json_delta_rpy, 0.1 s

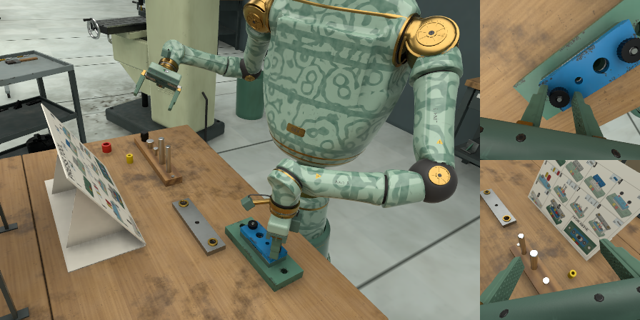R 272 -483 238, 74 36 -57, 62 -70 37, 110. L 371 132 67, 0 0 -100, -91 -42 0, 36. Base. Camera 935 440 699, -67 -53 -52, -66 75 8

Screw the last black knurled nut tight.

{"left": {"position": {"x": 0.1, "y": 0.1, "z": -0.5}, "rotation": {"roll": 0.0, "pitch": 0.1, "yaw": 12.1}, "grip": 0.37}}
